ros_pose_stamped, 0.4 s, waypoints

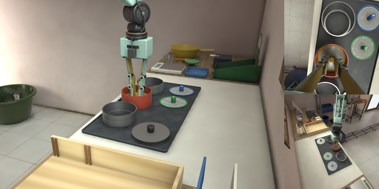R 698 -480 58, 0 0 -100, 0 -100 0, 20. Base. Camera -283 -877 487, 86 33 -39, 36 -93 1
pose: {position: {x: 0.6981, y: -0.4804, z: 0.0576}, orientation: {x: 1.000, y: 0.001, z: 0.001, w: 0.000}}
gripper: {position: 0.0205}
base: {forward: 0.0000, left: 0.0000, turn_left: 0.000}

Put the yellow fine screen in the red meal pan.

pose: {position: {x: 0.6982, y: -0.4804, z: 0.0596}, orientation: {x: 1.000, y: 0.001, z: 0.001, w: 0.001}}
gripper: {position: 0.0377}
base: {forward: 0.0000, left: 0.0001, turn_left: 0.000}
